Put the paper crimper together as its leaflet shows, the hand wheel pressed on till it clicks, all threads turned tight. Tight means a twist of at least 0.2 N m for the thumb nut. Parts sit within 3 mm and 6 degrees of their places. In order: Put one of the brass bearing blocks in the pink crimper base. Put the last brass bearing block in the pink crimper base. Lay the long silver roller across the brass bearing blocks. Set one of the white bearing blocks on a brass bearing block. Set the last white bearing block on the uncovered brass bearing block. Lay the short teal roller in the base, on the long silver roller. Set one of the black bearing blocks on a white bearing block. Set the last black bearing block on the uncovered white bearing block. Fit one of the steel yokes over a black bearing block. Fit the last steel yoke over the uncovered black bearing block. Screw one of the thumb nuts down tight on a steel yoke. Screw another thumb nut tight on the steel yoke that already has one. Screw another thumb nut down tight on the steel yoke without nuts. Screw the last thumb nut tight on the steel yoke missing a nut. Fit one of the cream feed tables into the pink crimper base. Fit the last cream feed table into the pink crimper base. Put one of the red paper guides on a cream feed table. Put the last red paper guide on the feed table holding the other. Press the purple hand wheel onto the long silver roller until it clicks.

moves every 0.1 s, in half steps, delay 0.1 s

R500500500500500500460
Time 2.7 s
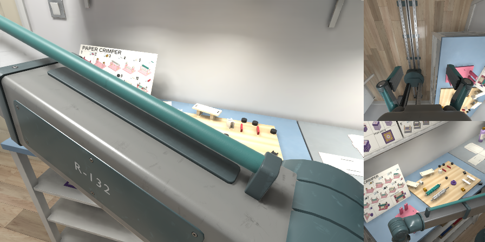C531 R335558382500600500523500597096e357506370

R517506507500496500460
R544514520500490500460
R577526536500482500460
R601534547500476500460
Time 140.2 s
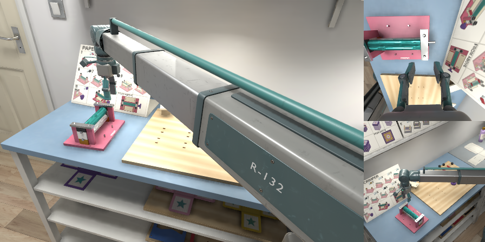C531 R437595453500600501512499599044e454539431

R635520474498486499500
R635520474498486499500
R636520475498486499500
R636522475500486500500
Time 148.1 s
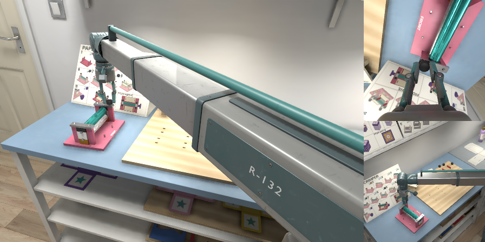C531 R430602455501600497403500477024e444545435

hold
R500502500500528500500
R502502501500556500500
R502502501500592500500
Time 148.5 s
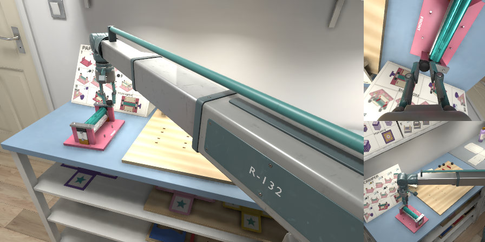C531 R430602454500600497401500484024e444545435

R502502501500616500500
R502502501500630500500
R502502501500636500500
R502502501500638500500
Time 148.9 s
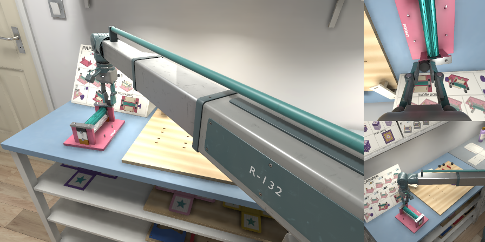C531 R430602454499600498412500547024e445545435

R500502500500640500500
R500502500500640500500
R500502500500640500500
R500502500498640499500
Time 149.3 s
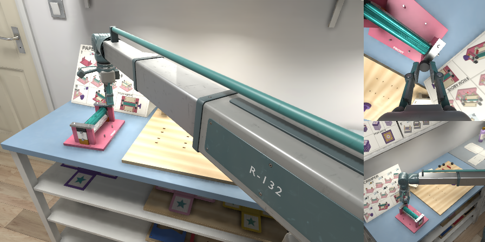C531 R430602454497600499472500596024e446545434

R500502500498638499500
R500502500500638500500
R500502500500638500500
R500502500500640500500
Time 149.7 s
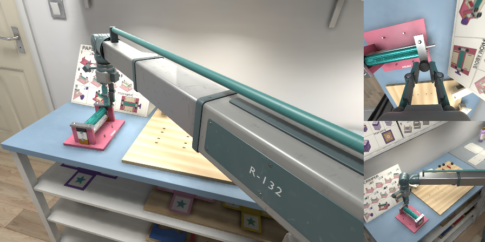C531 R430602454498600501549500587024e445545433

R499502502498640499500
R499502502500640500500
R499502502500640500500
R499502502500640500500
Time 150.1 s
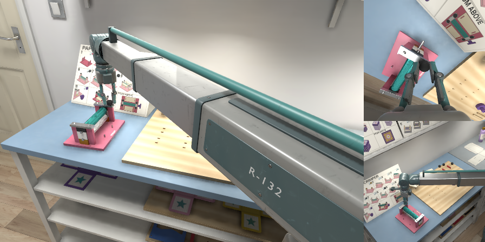C531 R430602454499600502597500526024e444545432

R499502502500640500500
R499502502500638500500
R501502503500638500500
R501502503500638500500
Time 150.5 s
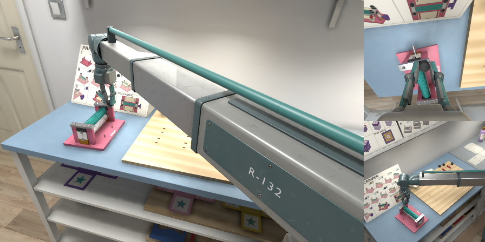C531 R430602454501600502586500449024e443545433

R501502503500640500500
R501502503500640500500
R501502503500640500500
R501502503498640499500
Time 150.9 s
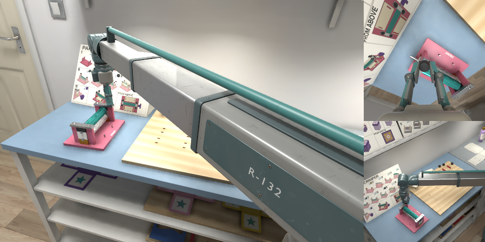C531 R429602454502600501523500403024e443545434

R501502503498636499500
R501502503498622499500
R501502503500600500500
R502502501500566500500
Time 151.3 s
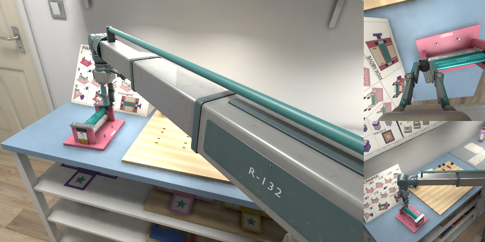C531 R430602454502600499451500413024e443546435

hold
hold
hold
hold
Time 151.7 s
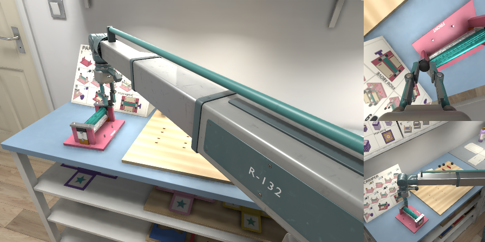C531 R430602454502600498434500425024e443546435

hold
R501502503502472501510
R499502502502444504500
R501502503502408504500
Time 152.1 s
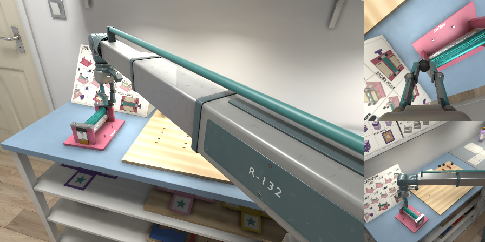C531 R430602454501600499439500421025e443546435

R500502500501384503500
R501500498502370501500
R499500497500364500500
R500500500500362500500
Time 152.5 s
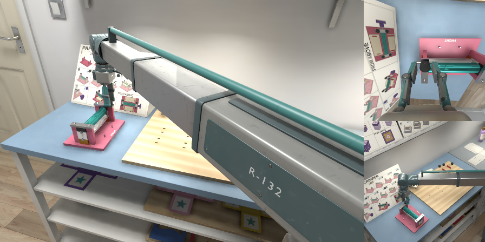C531 R430603455500600500508500400034e444546434

R500500500500362500500
R500500500499362502500
R500500500500362500500
R500500500500362500500
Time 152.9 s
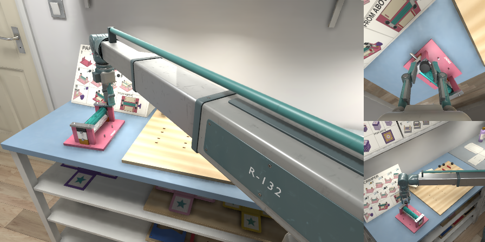C531 R430603455500600500577500436034e444546434

R500500500500362500500
R500500500500362500500
R500500500500362500500
R500500500500362500500
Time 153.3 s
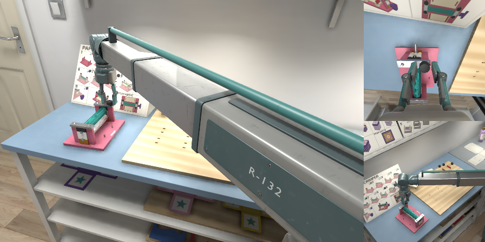C531 R430603455500600500600500500034e444546434

R500500500500362500500
R500500500500362500500
R500500500500362500500
R501500498500362500500
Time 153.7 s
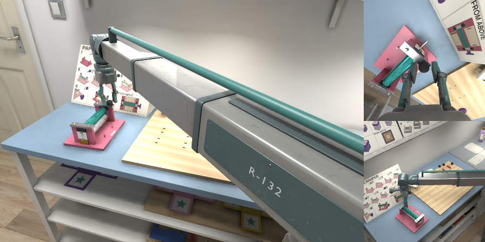C531 R430603455500600500571500571034e444546434

R501500498500362500500
R500500500500362500500
R500500500500362500500
R500500500500362500500
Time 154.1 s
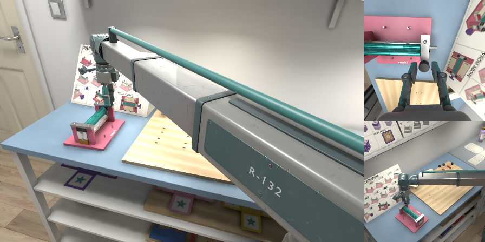C531 R430603454500600500489500599034e444546434

R500500500500362500500
R500500500500362500500
R500500500500364500500
R500500500500380500500
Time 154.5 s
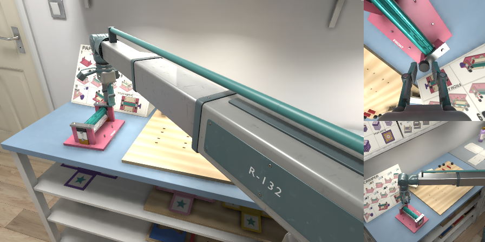C531 R430603454500600499422500562034e444546434

R500500500500404500480
R500500500500462500500
R500500500500522500500
R500500500500578500500
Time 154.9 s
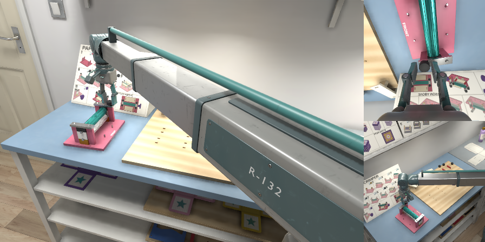C531 R430603454500600500405500531031e444546434

R500500500500610500500
R500500500500628500500
R500500500501634498500
R500500500501638498500
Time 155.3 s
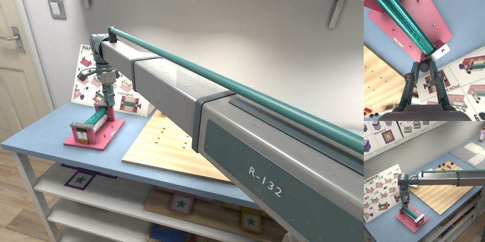C531 R430603454500600499448500585025e444546434

R500500500501638498500
R500500500500638500500
R500500500500638500500
R499500502500638500500
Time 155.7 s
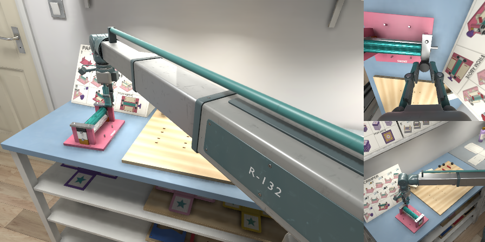C531 R430603454500600500524500597025e444546434

R499500502500638500500
R501500503500638500500
R501500503501638498500
R501500503501638498500
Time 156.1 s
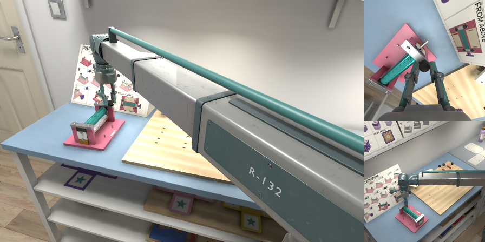C531 R430603454500600499586500552025e444546434

R501500503501638498500
R501500503501638498500
R501500503501638498500
R501500503501638498500
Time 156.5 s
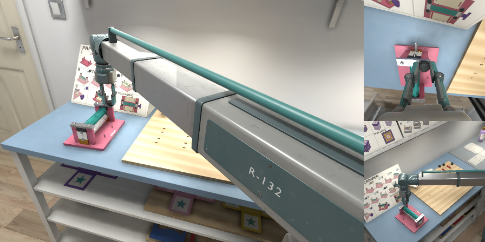C531 R430603454500600499599500485025e444546434

R501500503501638498500
R502500501501638498500
R503500502501638498500
R503500502501638498500
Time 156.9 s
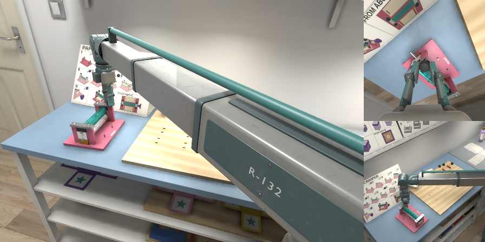C531 R430603454500600500551500414025e444546434

R503500502500638500500
R503500502500638500500
R503500502500636500500
R502500501498622499500
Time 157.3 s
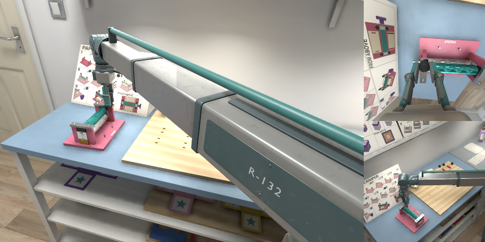C531 R430603454500600500475500403025e444546434

R502500501498600499500
R502500501498564499500
hold
R503500499500512500500
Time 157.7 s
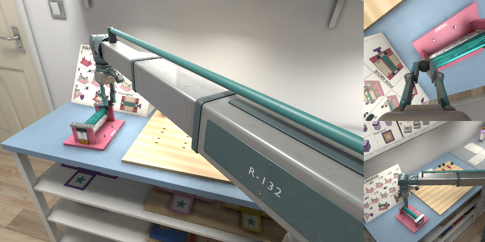C531 R430603454500600500436500423025e444546434

hold
hold
hold
R503500499500472500510
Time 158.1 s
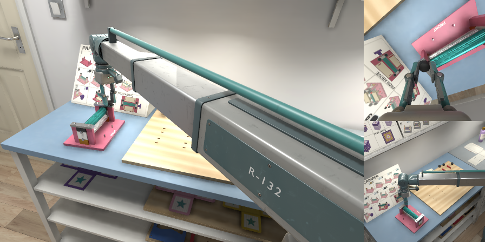C531 R430603454500600500434500425025e444546434

R503500499500444500509
R502500501500408500500
R500500500500386500500
R500500500500370500500
